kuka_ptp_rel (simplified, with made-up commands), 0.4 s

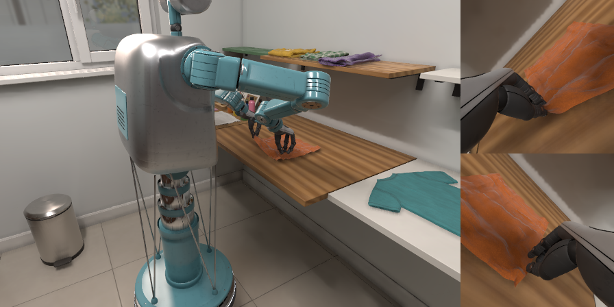R joints 86 30 -117 114 23 -72 108, 461 -107 827, 5 0 -100, 100 0 5, 9, tips 14 34 124, 23 58 128, 3 59 126. L joints 59 36 -86 115 15 -80 84, 461 110 828, 5 0 -100, -100 0 -5, 0, tips 14 -40 125, 21 -49 125, 3 -48 126. Torso joints 312. Base. Camera -288 -978 1328, 44 80 -41, 87 -50 -2

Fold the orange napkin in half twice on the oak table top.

R: PTP_REL {A1 -0.02, A2 -0.20, A3 0.32, A4 -0.41, A5 2.06, A6 0.62, A7 -0.91}
R: GRIP(42.7)
R: SET_thumb({thumb_x 0.0, thumb_y -4.3, thumb_z -0.5})
R: SET_index({index_x -1.4, index_y 4.3, index_z -1.4})
R: SET_middle({middle_x 1.1, middle_y 7.7, middle_z -0.2})
